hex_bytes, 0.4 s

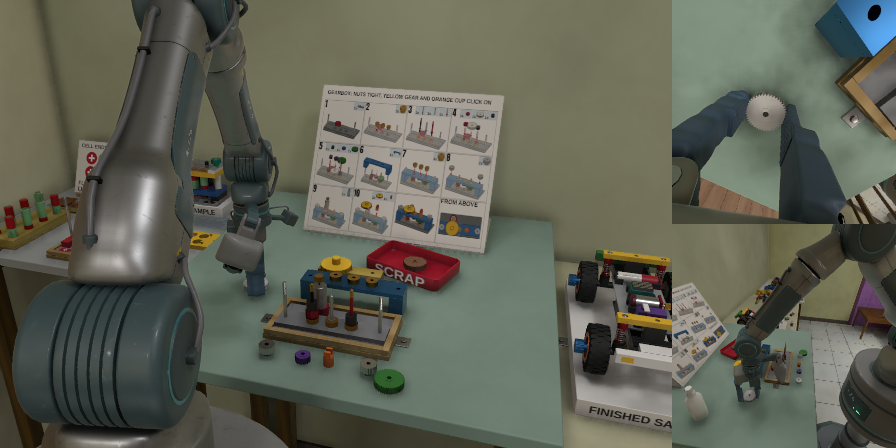R -150 566 983, 0 100 -2, 13 -2 -99, 44. Base. Camera 579, 0 40 91, 100 0 0

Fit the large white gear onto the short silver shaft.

7FF7FD707800800800957800800800
